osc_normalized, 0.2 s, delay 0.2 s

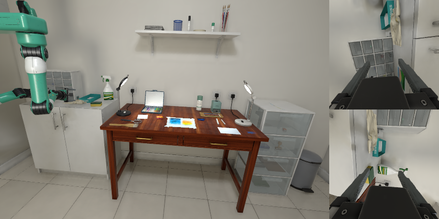R 383 -128 184, 98 0 -22, 22 0 98, 80. L 385 117 183, 97 0 -22, -22 0 -97, 80. Base. Camera -878 -999 517, 95 7 -31, 8 -100 4

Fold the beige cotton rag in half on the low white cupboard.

done
